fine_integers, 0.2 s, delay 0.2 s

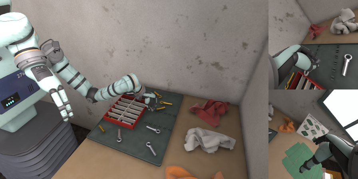R 436 -99 1183, 0 0 -100, 89 -45 0, 81, tips 13 -10 103, 18 89 104, 3 90 105. L 581 300 886, 12 -11 -99, -69 -73 0, 6, tips 12 -29 104, 21 -47 105, 5 -48 105. Camera 734 -326 1439, -30 77 -56, 94 34 -4
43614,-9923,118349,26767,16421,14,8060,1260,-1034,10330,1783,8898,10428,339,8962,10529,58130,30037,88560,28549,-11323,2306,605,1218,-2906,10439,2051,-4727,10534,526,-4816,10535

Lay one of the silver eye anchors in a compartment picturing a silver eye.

43664,-9832,118323,26758,16420,8,8060,1258,-1032,10331,1784,8896,10429,337,8961,10529,54303,29938,88575,29379,-7289,4609,0,1458,-4862,9680,1806,-3874,10203,463,-3933,10126
